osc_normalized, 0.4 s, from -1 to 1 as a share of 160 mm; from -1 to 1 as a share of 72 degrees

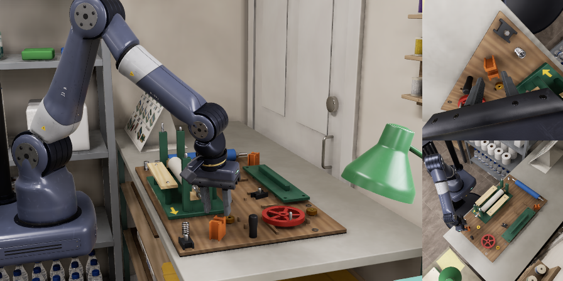R 443 -210 966, 15 19 -97, -79 62 1, 38. Base. Camera 111 -1284 1415, 28 93 -25, 96 -29 -1

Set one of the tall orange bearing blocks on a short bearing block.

[-0.001, 0.001, -0.119, 0.000, 0.000, 0.000, 0.30, 0.000, 0.000, 0.000]
